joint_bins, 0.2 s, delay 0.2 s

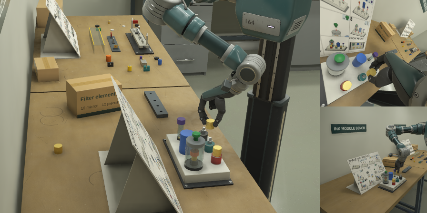R joints 89 2 -118 106 -90 99 15, 358 17 141, 1 1 -100, 0 -100 -1, 18, tips 15 31 124, 24 64 125, 6 64 125, -10 43 56, -22 42 51. Torso joints 839. Base. Camera 1503 671 803, -72 -54 -43, -61 79 5

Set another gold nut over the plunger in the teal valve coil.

122 130 131 127 123 132 128 8 128 128 128 128 128 128 128 128 128 128 128 128 128 128 128 128 128 128 128
